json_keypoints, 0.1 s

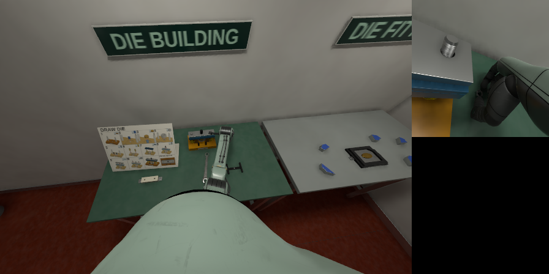R 722 -210 1, 0 0 -100, 90 -43 0, 14, tips 22 33 128, 23 80 131, 8 52 90, -13 48 80. Base. Head -6 52. Camera 105 -8 846, 61 -6 -79, -10 -99 0
{"arm": {"points": [722.1, -210.6, 121.2, 706.5, -203.1, 1.2, 736.8, -217.7, 1.1], "thumb": [22.1, 33.3, 128.3], "index": [23.0, 79.6, 130.6], "middle": [8.3, 52.3, 89.7], "ring": [-13.4, 48.4, 79.5]}, "base": [0.0, 0.0, 0.000], "head": [-0.101, 0.909]}

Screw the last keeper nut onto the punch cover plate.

{"arm": {"points": [722.3, -210.7, 117.0, 706.6, -203.2, -2.9, 737.2, -217.9, -3.1], "thumb": [22.7, 32.4, 128.6], "index": [22.9, 79.5, 130.6], "middle": [8.3, 52.4, 89.9], "ring": [-13.4, 48.4, 78.9]}}
